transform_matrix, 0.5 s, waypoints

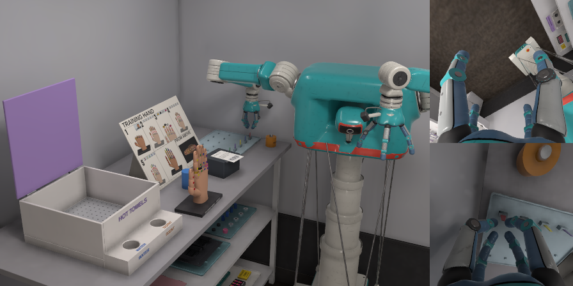R -312 -505 74, 2 -2 -100, 81 -59 2, 21, tips 0 -17 123, 17 0 123, 0 17 123, -17 0 123. L 488 147 349, 0 0 -100, 0 -100 0, 126, tips 0 73 123, 73 0 123, 0 -73 123, -73 0 123. Base. Camera 2021 205 921, -87 -33 -36, -36 93 0
right matrix: 0.589 0.808 0.016 -0.312 0.808 -0.589 -0.016 -0.505 -0.004 0.022 -1.000 0.074; gripper: 0.021; thumb: 0.000 -0.017 0.123; index: 0.017 0.000 0.123; middle: 0.000 0.017 0.123; ring: -0.017 0.000 0.123
left matrix: 1.000 0.000 -0.001 0.488 0.000 -1.000 0.000 0.147 -0.001 0.000 -1.000 0.349; gripper: 0.126; thumb: 0.000 0.073 0.123; index: 0.073 0.000 0.123; middle: 0.000 -0.073 0.123; ring: -0.073 0.000 0.123
base: 0.000 0.000 0.000

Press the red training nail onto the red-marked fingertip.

right matrix: 0.589 0.808 0.014 -0.308 0.808 -0.589 -0.016 -0.505 -0.005 0.021 -1.000 0.062; gripper: 0.010; thumb: 0.000 -0.011 0.121; index: 0.007 0.000 0.119; middle: 0.000 0.008 0.119; ring: -0.007 0.000 0.119
